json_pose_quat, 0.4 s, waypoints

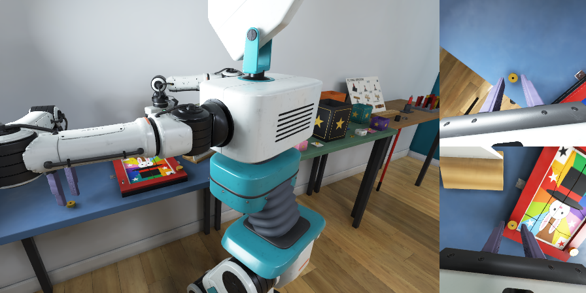R 547 26 888, 0 1 -100, -4 100 1, 41. L 417 447 859, 0 0 -100, 57 -82 0, 42. Base. Camera -342 532 1323, 65 -63 -42, -69 -72 3
{"right": {"position": [0.547, 0.026, 0.888], "rotation": [0.000, -0.019, 1.000, 0.003], "gripper": 0.041}, "left": {"position": [0.417, 0.447, 0.859], "rotation": [0.002, -0.955, -0.298, 0.000], "gripper": 0.042}, "base": [0.000, 0.000, 0.000]}

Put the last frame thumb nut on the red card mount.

{"right": {"rotation": [0.001, -0.020, 1.000, -0.001]}, "left": {"position": [0.418, 0.446, 0.855], "rotation": [0.000, -0.954, -0.299, -0.001]}}
